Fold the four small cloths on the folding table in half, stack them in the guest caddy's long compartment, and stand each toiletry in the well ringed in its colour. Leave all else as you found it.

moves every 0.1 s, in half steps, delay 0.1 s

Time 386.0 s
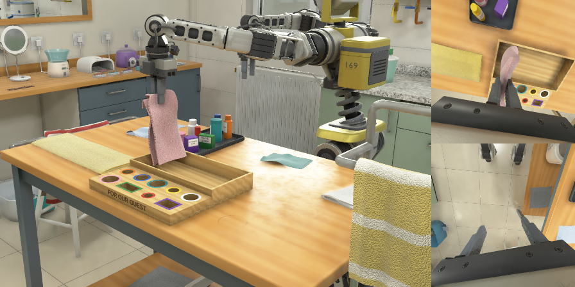C517 R533590774500600500458499409075e595536810 L458580611499600500574500433011e530537611

hold
L482506500
L465514500
L465522500
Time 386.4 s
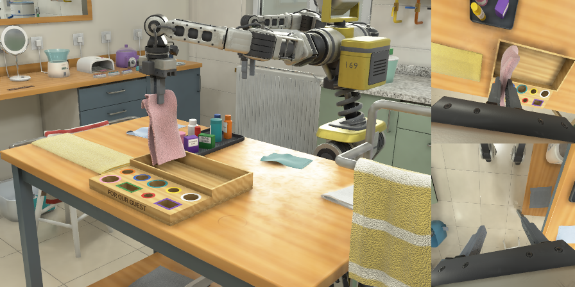C517 R533590774500600500458499409075e595536810 L457580611499600500574501433011e528538612

L475526500
L493526496
L508526490502500501500
L521524478503500503500
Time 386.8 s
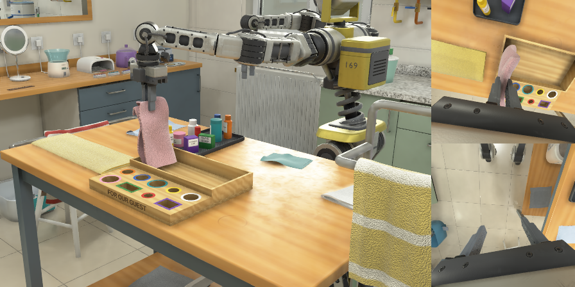C517 R533590774500600500458499409075e595536810 L451585612499600500574500433011e523541615

L532524472503500503500
L541522467505498505500
L545524466508498506500
L547528464508500506500
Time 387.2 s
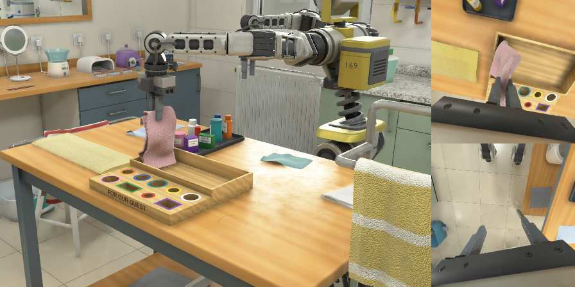C517 R533590774500600499458499409075e595536810 L458591605497600502574504433011e532536609

L547534464508500508500
L547540466509500510500
L547546466511500512500
L547550466511500512500
